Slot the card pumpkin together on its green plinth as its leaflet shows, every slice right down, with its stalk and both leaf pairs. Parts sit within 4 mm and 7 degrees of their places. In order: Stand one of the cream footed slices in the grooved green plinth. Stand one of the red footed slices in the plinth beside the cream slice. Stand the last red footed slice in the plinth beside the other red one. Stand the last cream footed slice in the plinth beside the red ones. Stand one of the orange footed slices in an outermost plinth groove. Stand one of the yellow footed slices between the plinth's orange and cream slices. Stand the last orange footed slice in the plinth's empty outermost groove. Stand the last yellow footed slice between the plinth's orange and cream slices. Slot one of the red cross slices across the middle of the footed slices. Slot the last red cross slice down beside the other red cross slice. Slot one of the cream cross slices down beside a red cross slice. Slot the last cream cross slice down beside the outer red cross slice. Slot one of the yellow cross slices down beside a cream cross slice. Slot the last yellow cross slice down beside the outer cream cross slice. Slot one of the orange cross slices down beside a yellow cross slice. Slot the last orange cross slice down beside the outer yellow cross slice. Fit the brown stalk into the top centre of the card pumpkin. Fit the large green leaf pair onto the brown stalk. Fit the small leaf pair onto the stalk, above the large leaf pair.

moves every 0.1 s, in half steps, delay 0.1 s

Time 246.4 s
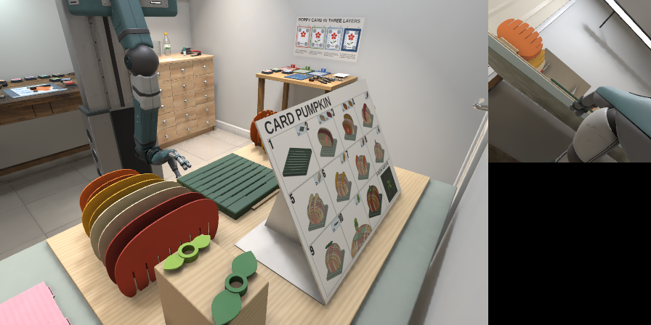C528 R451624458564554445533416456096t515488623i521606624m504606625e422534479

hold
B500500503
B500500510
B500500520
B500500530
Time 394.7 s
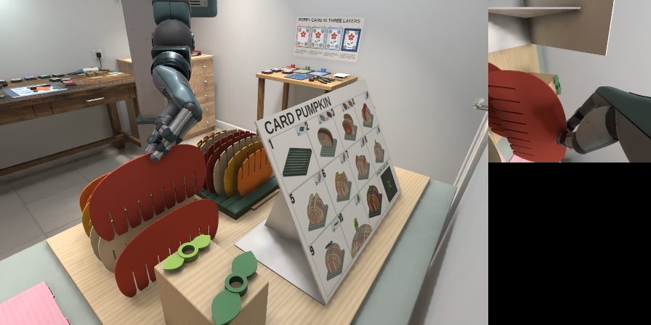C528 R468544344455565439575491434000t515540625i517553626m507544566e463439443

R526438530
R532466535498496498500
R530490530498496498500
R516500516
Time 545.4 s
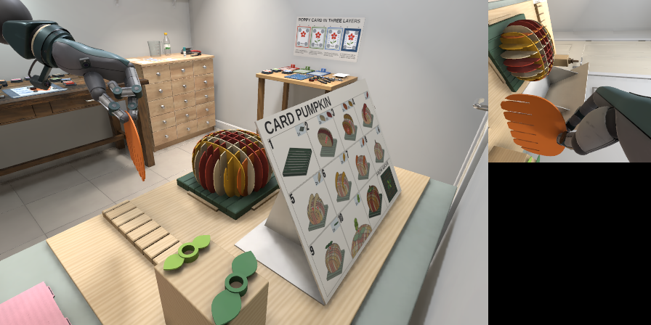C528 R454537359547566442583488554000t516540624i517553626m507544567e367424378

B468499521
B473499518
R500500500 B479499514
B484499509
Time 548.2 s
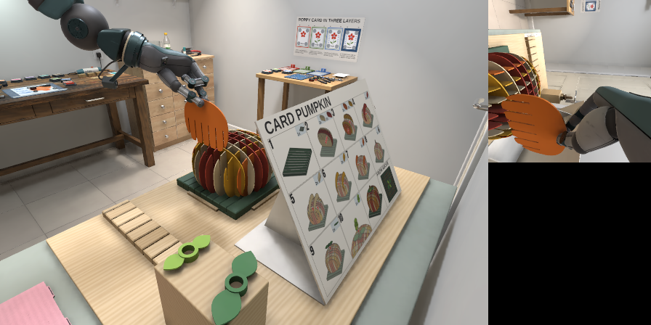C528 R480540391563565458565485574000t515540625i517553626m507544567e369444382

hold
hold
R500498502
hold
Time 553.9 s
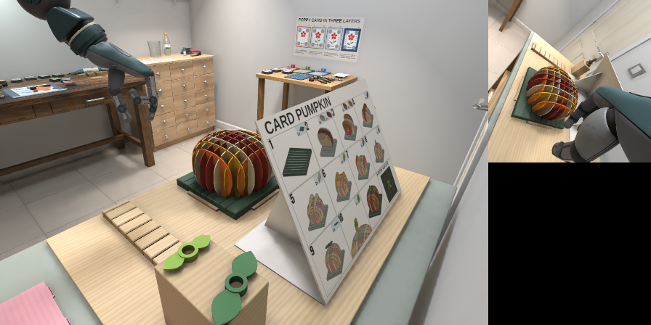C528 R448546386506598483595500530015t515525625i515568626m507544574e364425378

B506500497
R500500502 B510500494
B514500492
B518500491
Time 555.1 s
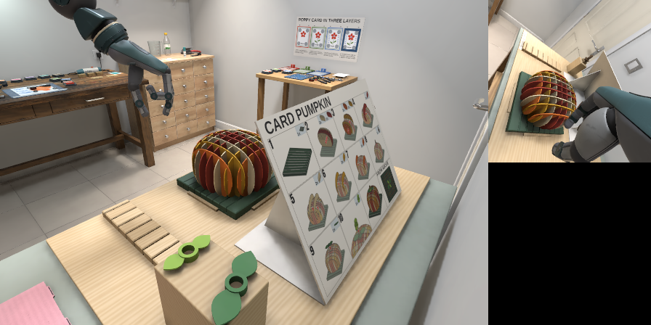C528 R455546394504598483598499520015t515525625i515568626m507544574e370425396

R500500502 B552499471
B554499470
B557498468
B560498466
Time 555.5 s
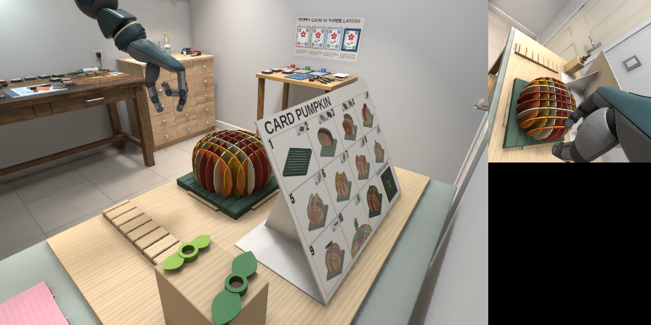C528 R461546402503598482599500512015t515525625i515568626m507544574e377425411

B562498466
B564498465
R500500498 B567498463
B569498462
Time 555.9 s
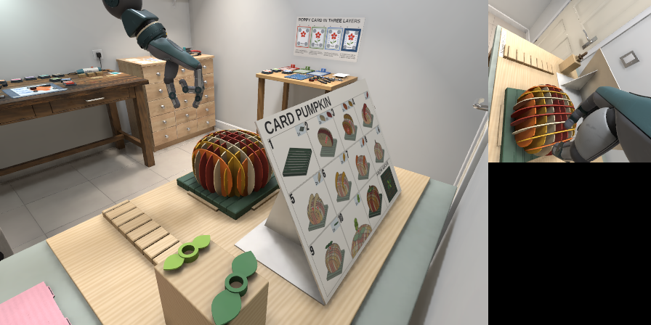C528 R469546409501598482600500501015t515525625i515568626m507544574e386425427

B570497461
B572497460
B573497461
B574497460
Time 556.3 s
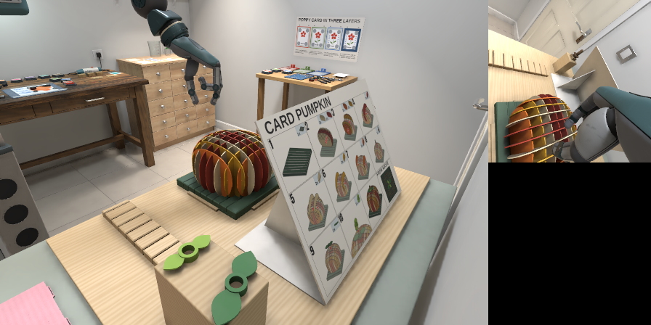C528 R479546417499598482599500489015t515525625i515568626m507544574e399425444

B575497459
B576497459
B576497458
B576497458
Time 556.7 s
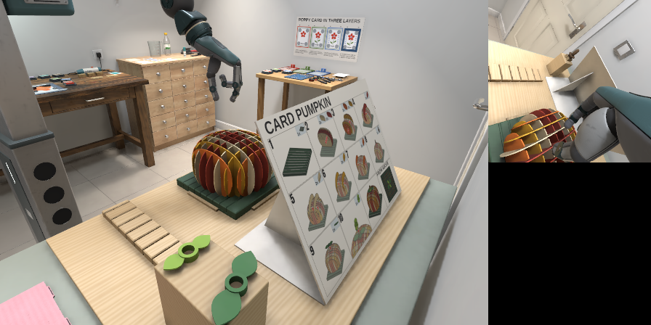C528 R493546425496598482597500475015t515525625i515568626m507544574e419425465

B576497459
B575497459
B575497459
B574497460
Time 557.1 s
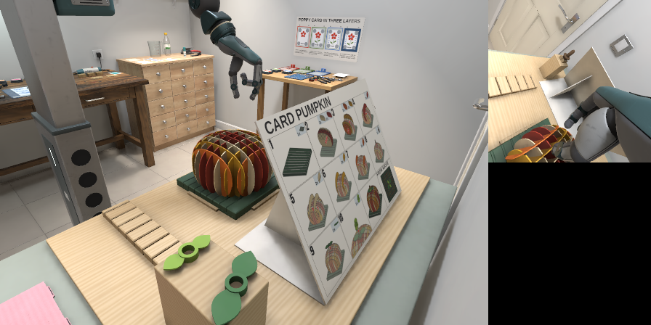C528 R504546429494598483593500464015t515525625i515568626m507544574e433425476

B573497460
B572497461
B570497462
B568497463
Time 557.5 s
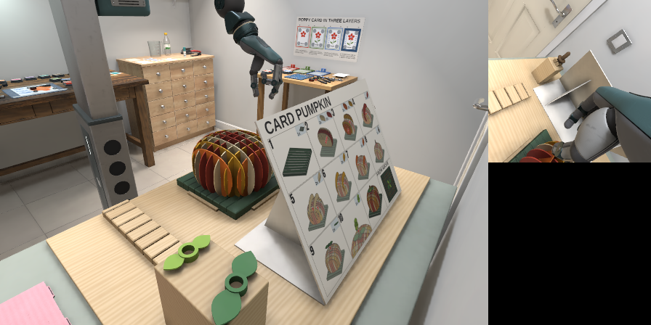C528 R517546433492598484588500453015t515525625i515568626m507544574e452425488

B567497464
B565497466
B562498467
B560498469
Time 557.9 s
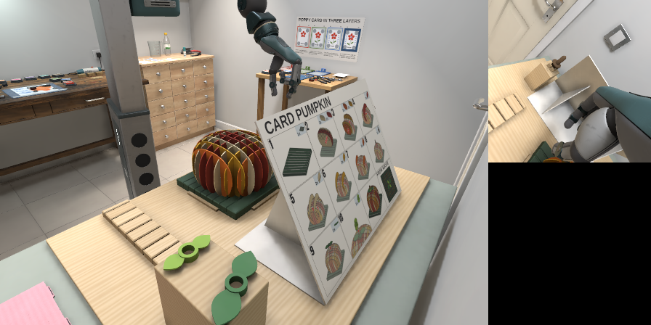C528 R530546435490598485582500442015t515525625i515568626m507544574e475425498

B557498469
B554498470
B551498473
B548498476
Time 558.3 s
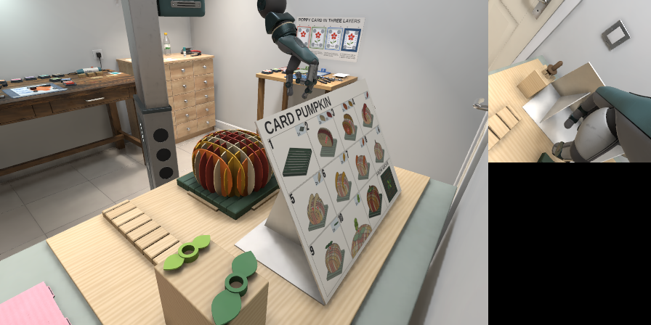C528 R540546435489598486576500435015t515525625i515568626m507544574e491425503

B545499478
B541499480
B538499481
R500500502 B534499483
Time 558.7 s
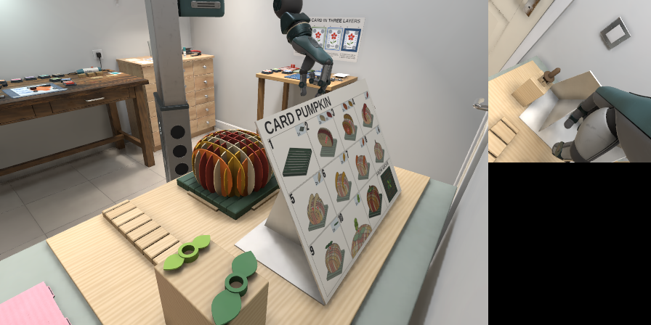C528 R548546434488598487571500430015t515525625i515568626m507544574e501425506

B530499486
B526499489
B522500491
B518500493
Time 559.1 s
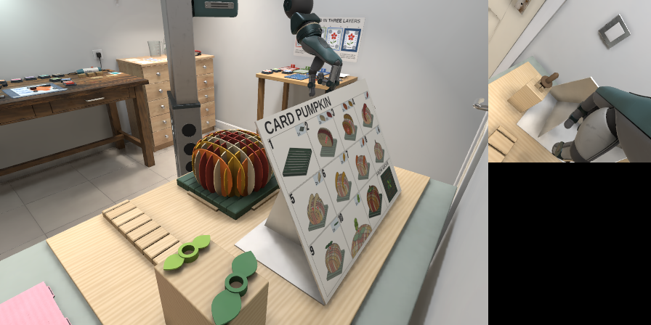C528 R554546434487598488567500426015t515525625i515568626m507544574e512425508

B514500493
B510500495
B506500496
hold
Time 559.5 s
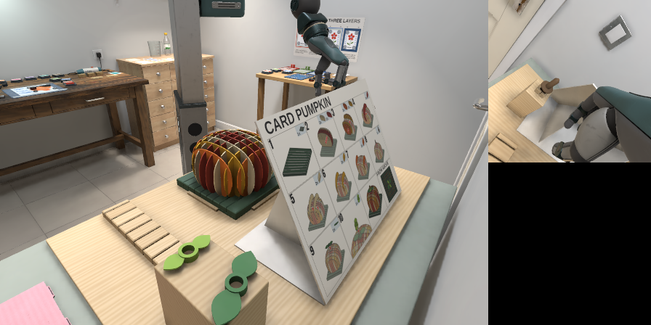C528 R557546434487598488566500425015t515525625i515568626m507544574e516425509

hold
R516498514500496500500 B500500500
R541496526502492500500
R569494515502490500500
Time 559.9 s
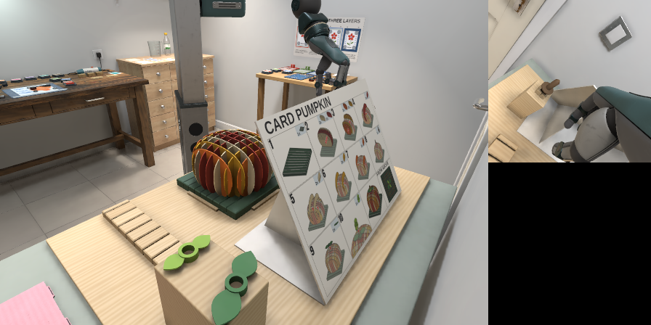C528 R558546435487598488567500426015t515525625i515568626m507544574e517425509

R590494494502488500500
R589498466500490500500
R580500444
R563500448500496498500
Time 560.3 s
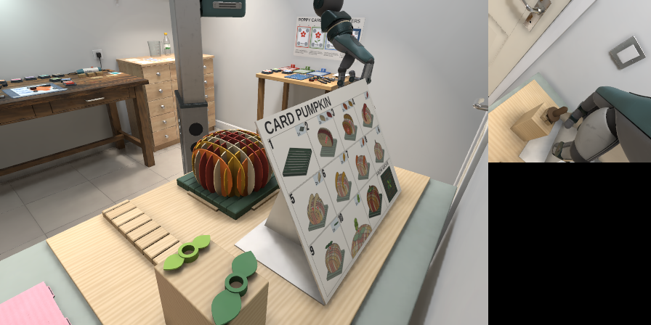C528 R575545434487598488573501431015t515525625i515568626m507544574e524431511

R545500464
R525500481
hold
hold
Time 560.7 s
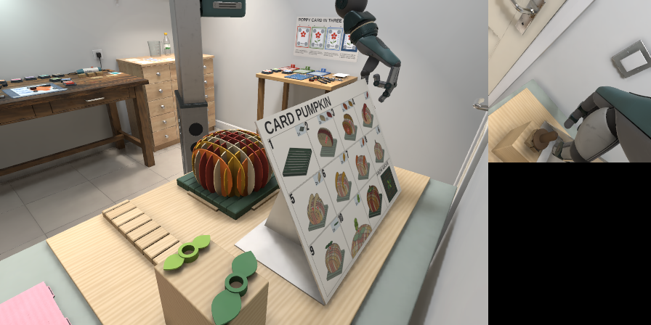C528 R586545426488599488574501432015t515525625i515568626m507544574e527443509

hold
R500518500
R500538500
R500546500498498500500
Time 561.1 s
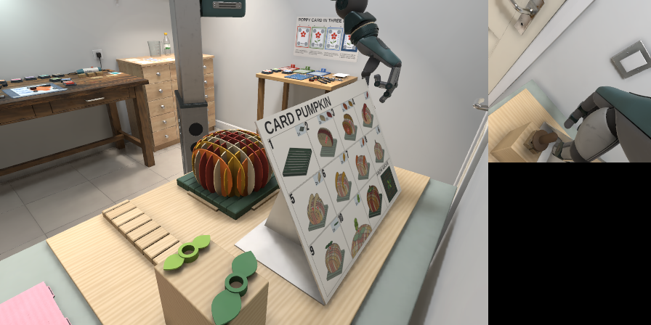C528 R586546426488599488574500432015t515525625i515568626m507544574e527444509

R500540500
R500524502
hold
R500500500
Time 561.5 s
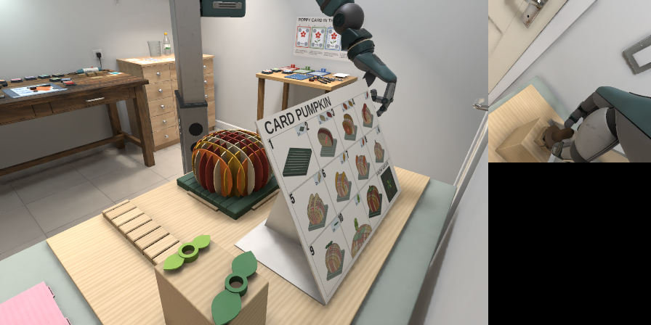C528 R586555426488598487574500433015t515525625i515568626m507544574e527451508

Rt500507500i500493500
hold
Rt500507499i500493499
Rt500506499i501493499
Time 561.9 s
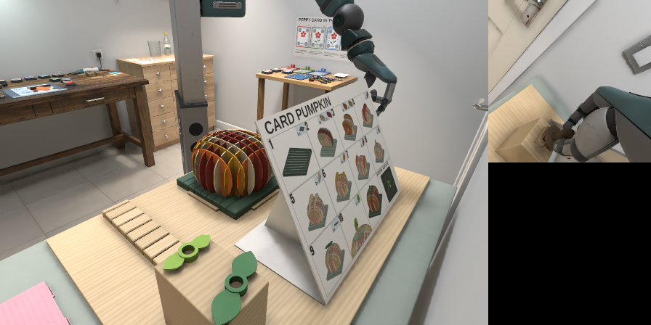C528 R586555426488598487574500433006t515532625i515561626m507544574e527451508

Rt500505500i501494500
Rt500502499i500498499
Rt501506498i501495498m500500498
Ri501494497m500500497
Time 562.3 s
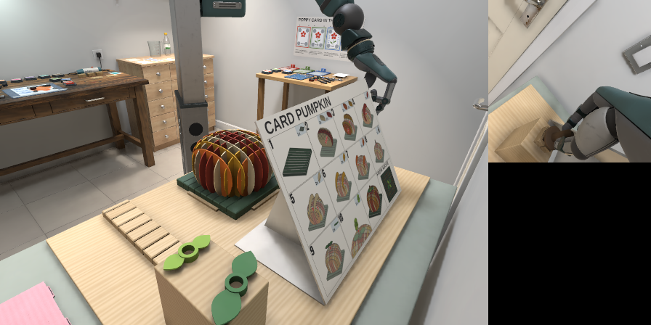C528 R586555426488598487574500433004t515533625i516559626m507544574e527451508

Rt501507498i501493498m500500497
Rm500500497
Rm500500497
Rm500500497
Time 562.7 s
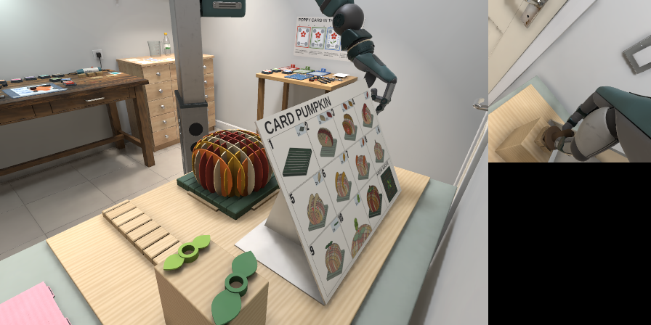C528 R586555426488598487574500433003t515533624i516559625m507544570e527451508

hold
R500496500m500500497
R500484500
R500470502
R493464507m500501498
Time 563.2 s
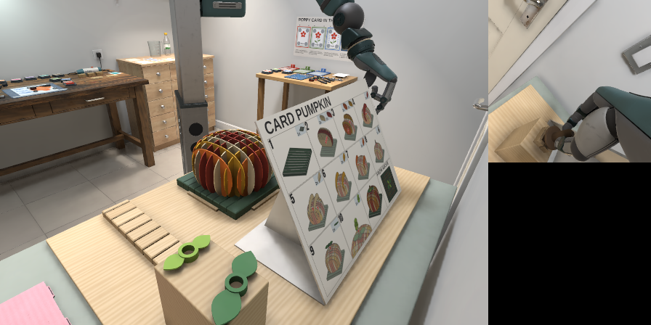C528 R586552426488598487574500433003t515533624i516559625m507544566e527448509

R480468517
R456480539502502500500
R434492556502504500500
R417496560500506500500
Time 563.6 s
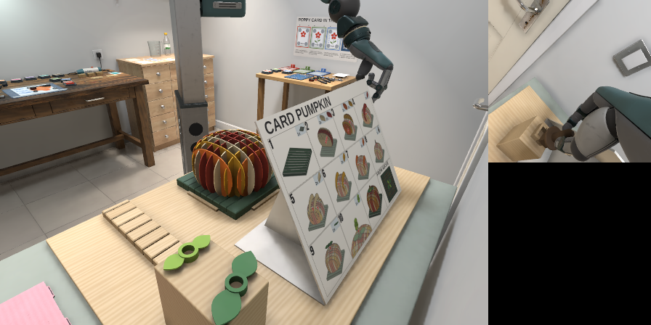C528 R579547432488598487573500432003t515534624i516559625m507545565e524433510

R407496548500510500500
R402500511502514500500
R399502474502518502500
R399502454502518502500
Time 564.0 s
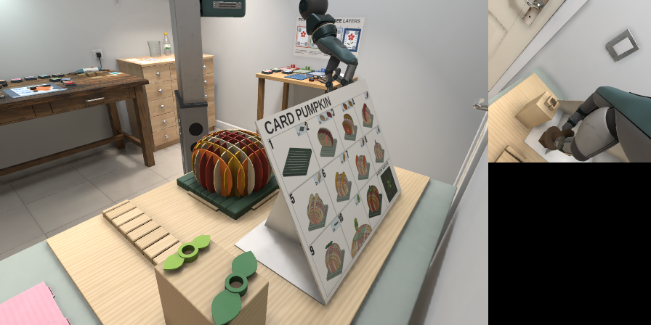C528 R562546439488598487569499427003t515534624i516559625m507545565e519424510

R401498444502520500500
R401498442500520500500
R402500445500518500500
R404500447500518500500
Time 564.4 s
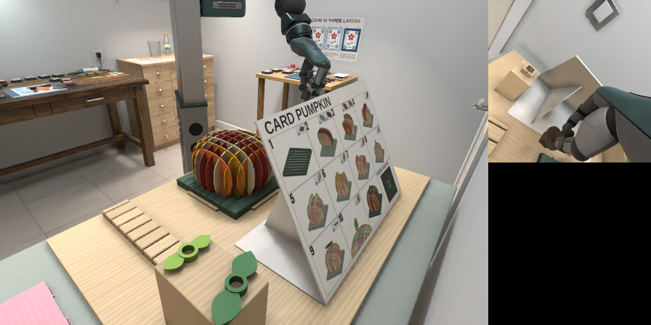C528 R541546428486599490557500418003t515534624i516559625m507545565e509425505

R408500447500518500500
R425500458500514500500
R447500471500508502500
R472500484500504502500
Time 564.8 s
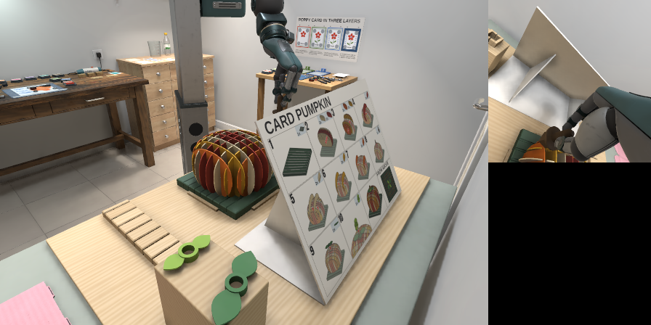C528 R523547417485599492546500411003t515534624i516559625m507545565e499428501

hold
hold
hold
B498500502
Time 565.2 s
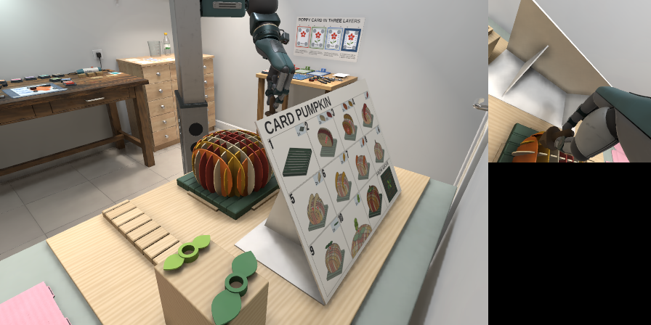C528 R520547415484598493545501411003t515534624i516559625m507545565e498429500

B490500506
B479500513
B468499520
B459499526
